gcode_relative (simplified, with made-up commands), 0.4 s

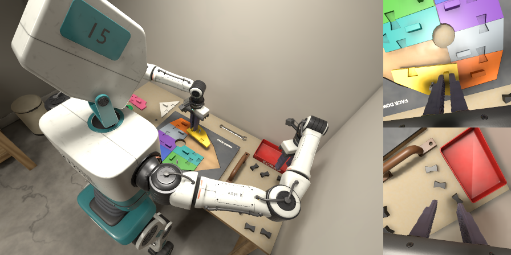R 486 -520 138, 0 0 -100, 75 -66 0, 44. L 467 -62 76, 0 1 -100, 13 99 1, 11. Base. Camera -118 -414 882, 55 34 -76, 58 -81 5

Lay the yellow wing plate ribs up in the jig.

T2 G91 G1 X3.3 Y-6.2 Z-18.0 A0.1 B0.2 C4.6 S0.2
